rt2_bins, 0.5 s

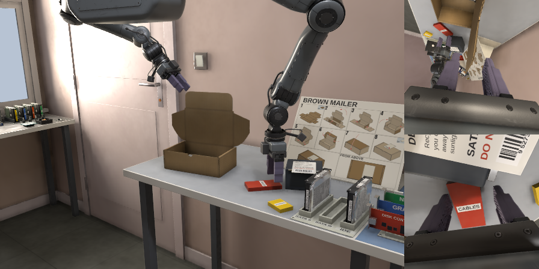R 275 -348 849, 0 0 -100, -81 -58 0, 70. L 432 104 1109, -1 -71 -71, 100 0 -1, 40. Base. Camera -906 -747 1307, 84 48 -25, 49 -87 -3

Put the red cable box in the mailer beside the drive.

0 139 129 104 128 128 130 65 128 108 107 128 128 128 148 128 128 128
